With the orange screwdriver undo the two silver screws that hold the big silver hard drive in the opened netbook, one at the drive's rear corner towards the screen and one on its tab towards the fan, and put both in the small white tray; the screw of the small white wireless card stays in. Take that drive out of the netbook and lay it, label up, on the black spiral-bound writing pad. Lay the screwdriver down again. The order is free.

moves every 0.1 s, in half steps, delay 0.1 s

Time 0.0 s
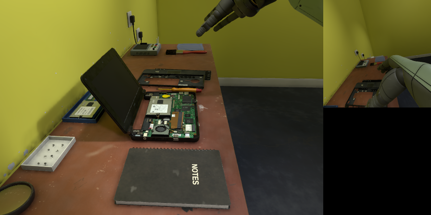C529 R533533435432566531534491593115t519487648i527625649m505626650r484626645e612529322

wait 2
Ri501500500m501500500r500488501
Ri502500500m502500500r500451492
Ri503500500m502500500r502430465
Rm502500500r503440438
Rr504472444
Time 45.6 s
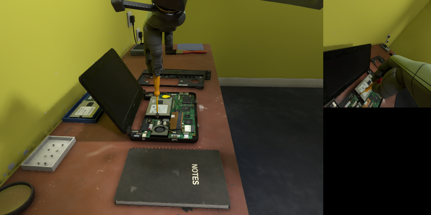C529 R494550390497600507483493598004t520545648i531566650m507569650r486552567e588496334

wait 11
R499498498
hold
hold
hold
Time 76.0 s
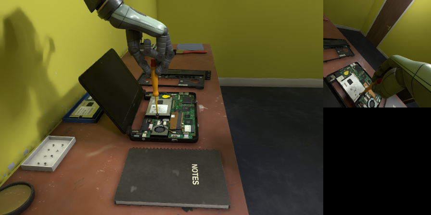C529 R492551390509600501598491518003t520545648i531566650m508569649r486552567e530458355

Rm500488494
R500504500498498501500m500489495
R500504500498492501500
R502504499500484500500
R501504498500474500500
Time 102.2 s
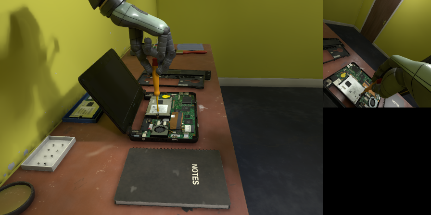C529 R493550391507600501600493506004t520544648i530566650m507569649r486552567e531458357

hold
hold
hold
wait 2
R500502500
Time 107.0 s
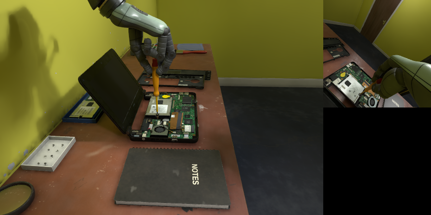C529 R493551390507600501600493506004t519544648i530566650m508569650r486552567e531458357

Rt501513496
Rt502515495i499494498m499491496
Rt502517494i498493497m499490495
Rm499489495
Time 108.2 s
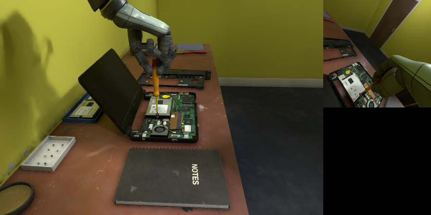C529 R493551390507600502596493529003t520545648i531566650m507569649r486552567e538468351

R503504497502450499500
R503504497502450499500
R503504497500450500500
R503504497500450500500
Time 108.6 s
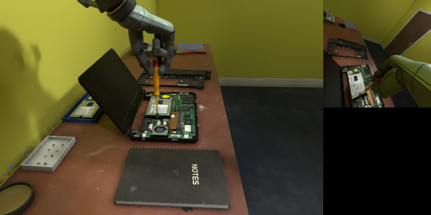C529 R493551390506600504578493562003t521545648i531566650m507568649r486552567e550479344

R503504497502450499500
R504504499502450499500t499516494
R504504499500450500500
R504504499501450502500
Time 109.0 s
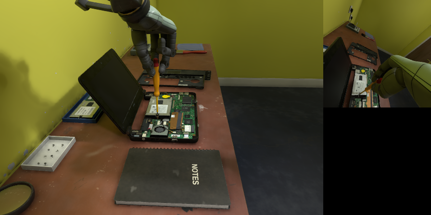C529 R494551390504600506550492586003t521545648i531566650m507568649r486552567e563487339

R504504499501450502500
R504504499500450500500
R506504498500450500500
R504504499500448500500
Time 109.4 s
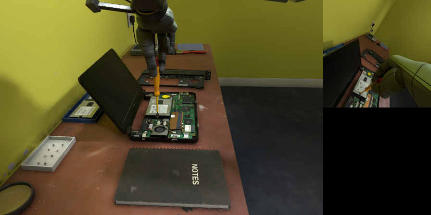C529 R494551389502600507515493599003t521545648i531566650m507568649r486552567e577492336

R504504501501450502500
R504504501501450502500
R504504501500450500500
R504504501500450500500
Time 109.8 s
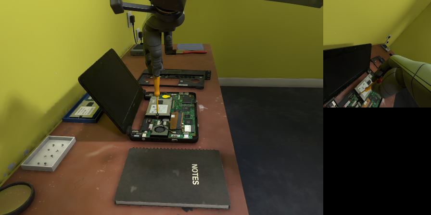C529 R494551389499600507477493597003t521545648i531566650m507568649r486552567e589496334

R504504501501450502500
R504504501501450502500
R504504501500450500500t498516494m501491496
R505506503498450501500
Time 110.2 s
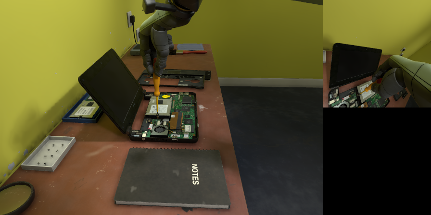C529 R495551390496600507443492582003t521545648i531566650m507568649r486552567e598497332

R503506503498450501500
R502504501500452500500
R502506501500454500500m500492496
R502506501498452501500
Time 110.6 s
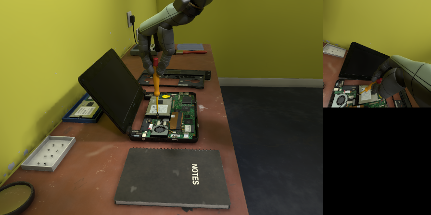C529 R495550390494600505417493556004t521545648i531566650m508569649r486552567e601497332

R502504501498452501500
R502504501498452501500
R501504502498450501500
R501504502498448501500
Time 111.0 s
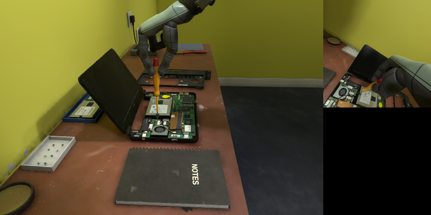C529 R495551391493600503403492523004t521545648i531566650m508569649r486552567e599497335

R501504502498450499500
R501504502499450498500
R501504502499450498500
R501504502498450499500
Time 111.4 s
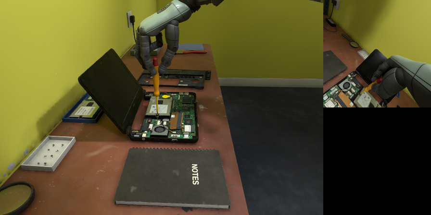C529 R495551391492600500401492485004t521545648i531566650m508569649r486552567e592495342

R501504502498450499500
R501504504498450499500
R499504502498450499500
R498504501499450498500
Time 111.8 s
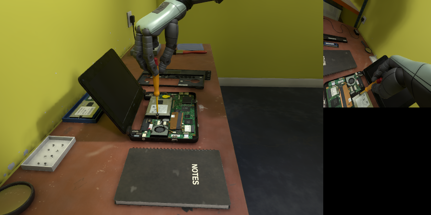C529 R495551391493600497414492450004t521545648i531566650m508569649r486552567e583492352

R498504501499450498500
R498504501499450498500
R498504501499450498500
R500504500499450498500
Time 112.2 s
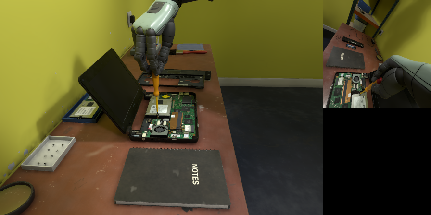C529 R494551392494600495439493421004t521545648i531566650m508569649r486552567e573486362

R500504500499450498500
R498504501499452498500
R498504501499452498500
R498504501501450498500
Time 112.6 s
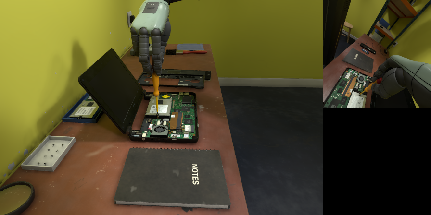C529 R494551392496600493472493404004t521545648i531566650m508569649r486552567e562478370

R498504501501450498500
R498504499499452498500t497516494m500491497
R498504499499460498500
R499504498501468498500
